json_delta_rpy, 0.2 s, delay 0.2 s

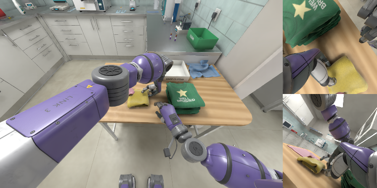R 401 -78 882, 67 32 -66, 63 21 74, 16, tips 15 25 124, 15 69 125, 6 44 74, -10 40 66. L 537 -33 837, -4 74 -67, -4 67 74, 27, tips 15 -17 124, 15 -76 125, 6 -43 74, -10 -40 65. Base. Head 0 52. Camera 161 0 1308, 62 0 -78, 0 -100 0

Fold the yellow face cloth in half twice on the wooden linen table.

{"left": {"position": {"x": -0.6, "y": 1.3, "z": -1.7}, "grip": 0.21, "thumb": {"thumb_x": 0.0, "thumb_y": -3.3, "thumb_z": 0.1}, "index": {"index_x": 0.0, "index_y": 1.8, "index_z": 0.0}, "middle": {"middle_x": -1.0, "middle_y": 0.0, "middle_z": -0.5}, "ring": {"ring_x": 0.0, "ring_y": -1.0, "ring_z": -0.1}}}
